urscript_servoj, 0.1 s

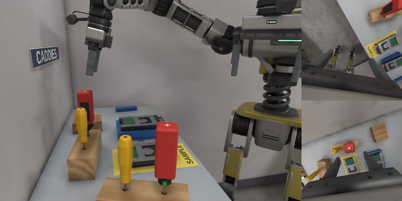R joints -38 127 23 72 114 -73 51, 491 -512 292, 14 -16 -98, -77 -64 0, 70. L joints 111 5 -91 84 -70 93 -100, 401 -52 316, 0 0 -100, 0 -100 0, 110. Torso joints 442. Base. Camera 914 -29 376, -81 -51 -28, -54 84 2
servoj([-0.6549, 2.2134, 0.3973, 1.2613, 1.9953, -1.2765, 0.8935]) # right
rq_move(93) # right
servoj([1.9343, 0.0832, -1.5829, 1.4608, -1.2136, 1.6268, -1.7540]) # left
rq_move(0) # left
set_torso([0.442])
set_base([0.000, 0.000, 0.0000])

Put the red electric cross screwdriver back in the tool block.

servoj([-0.4927, 2.1815, 0.3062, 1.4340, 1.9659, -1.2885, 0.9796]) # right
servoj([1.9350, 0.0824, -1.5825, 1.4580, -1.2132, 1.6281, -1.7559]) # left
